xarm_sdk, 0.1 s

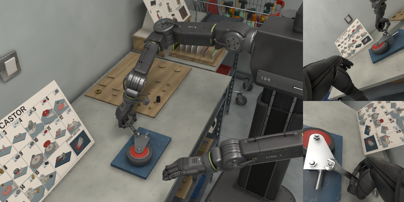R 422 -489 58, -24 16 -96, 81 -51 -29, 2, tips 14 28 91, 15 49 92, 5 38 52, -9 36 47, -19 35 43. L 589 -168 117, 12 -27 -96, -41 87 -29, 81, tips 13 10 103, 18 -89 104, 3 -90 105, -11 -90 102, -24 -88 86. Base. Camera 1202 116 938, -67 -43 -61, -54 84 0
right.set_servo_cartesian([421.6, -489.3, 57.7, -162.9, -0.5, 57.6])
right.set_gripper_position(21)
right.move_thumb(13.6, 28.5, 90.8)
right.move_index(15.2, 48.5, 91.9)
right.move_middle(5.4, 37.6, 52.5)
right.move_ring(-8.9, 35.9, 46.6)
right.move_little(-18.6, 35.2, 42.7)
left.set_servo_cartesian([588.7, -167.9, 116.5, -163.0, -0.1, -154.9])
left.set_gripper_position(850)
left.move_thumb(12.6, 10.4, 103.3)
left.move_index(17.7, -89.1, 104.2)
left.move_middle(3.3, -89.6, 105.2)
left.move_ring(-10.5, -90.1, 102.1)
left.move_little(-23.7, -87.9, 85.7)
base.move(0.0, 0.0, 0.0)

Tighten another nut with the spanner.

right.set_servo_cartesian([421.3, -488.6, 58.0, -162.9, -0.5, 57.6])
right.set_gripper_position(0)
right.move_thumb(15.3, 35.4, 86.9)
right.move_index(16.6, 43.0, 89.4)
right.move_middle(5.4, 37.6, 52.4)
right.move_ring(-9.1, 36.1, 46.3)
right.move_little(-18.3, 35.2, 42.7)
left.set_servo_cartesian([588.4, -167.8, 116.7, -163.0, 0.0, -154.9])
